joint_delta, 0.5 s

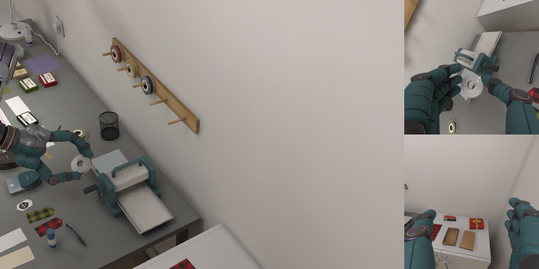R joints 30 35 32 142 -46 -44 64, 624 82 576, 60 77 -22, 80 -60 7, 202, tips 0 -119 232, 37 116 235, 0 116 235, -37 116 235. L joints 101 56 -19 87 91 75 -118, 1 910 199, 75 32 -58, -16 -76 -63, 55, tips 0 44 231, 37 -39 234, 0 -39 234, -37 -46 235. Torso joints 291. Camera 632 -354 1539, -11 74 -66, 98 19 4

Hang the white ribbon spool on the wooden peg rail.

R500500500500501500500500 L544502549489504616328496t500496499i500500500m500500500r500505499
